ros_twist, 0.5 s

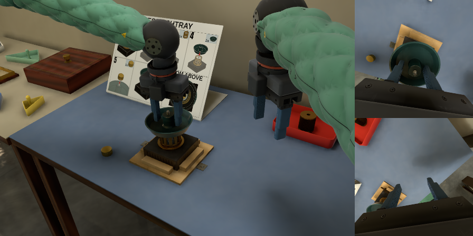R 750 -358 198, 0 0 -100, -54 -84 0, 68. L 730 -97 124, 0 0 -100, 23 -97 0, 50. Base. Camera 240 -564 570, 62 55 -55, 63 -78 -7

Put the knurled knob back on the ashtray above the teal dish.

right_twist: {linear: {x: 0.001, y: -0.001, z: -0.001}, angular: {x: 0.00, y: 0.00, z: 0.00}}
right_gripper: {position: 0.068}
left_twist: {linear: {x: 0.001, y: -0.001, z: 0.007}, angular: {x: 0.00, y: 0.00, z: 0.00}}
left_gripper: {position: 0.050}
cmd_vel: {linear: {x: 0.000, y: 0.000}, angular: {z: 0.000}}
